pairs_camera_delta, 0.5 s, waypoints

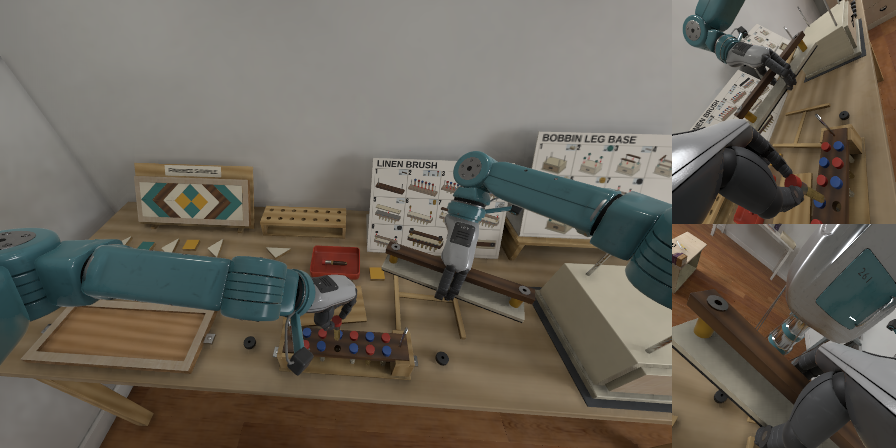R 230 118 544, 1 74 67, -45 60 -66, 50, tips 16 14 124, 21 79 126, 5 80 125. L 1 175 488, 3 72 70, -76 47 -44, 6, tips 15 -33 124, 15 -62 125, 6 -44 63. Base. Camera 1424, 0 -74 -67

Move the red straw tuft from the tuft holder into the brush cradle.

R: position x=+0 y=-1 z=-1 grip=-15 thumb thumb_x=+2 thumb_y=+24 thumb_z=-4 index index_x=-1 index_y=-14 index_z=-2 middle middle_x=-1 middle_y=-7 middle_z=-1 | L: position x=+1 y=+9 z=+7 rotation rx=-0.8 ry=-0.7 rz=+0.7 grip=-6 thumb thumb_x=+1 thumb_y=-9 thumb_z=-2 index index_x=+1 index_y=+8 index_z=-2 middle middle_x=+0 middle_y=+0 middle_z=+0 | base forward=+0 left=+0 turn_left=+0.0
